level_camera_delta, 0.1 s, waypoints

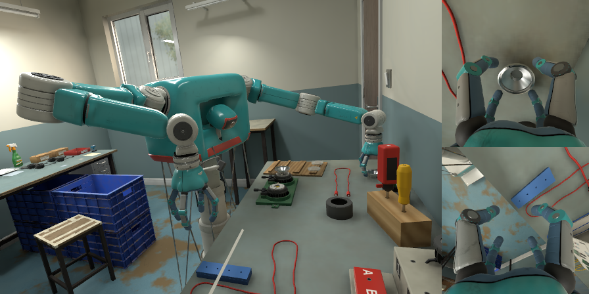R -103 301 601, -1 100 -1, -28 -1 -96, 71, tips 0 -42 123, 42 0 123, 0 42 123, -42 0 123. L 571 426 1056, 0 100 0, 91 0 42, 75, tips 0 45 123, 44 0 123, 0 -44 123, -44 0 123. Base. Camera 453, -3 23 97, 99 13 0

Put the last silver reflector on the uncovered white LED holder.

R500500500500501500501t500500500i500500500m500500500 L501500500500500500484t500488500i489500500m500511500r511500500 B500500499
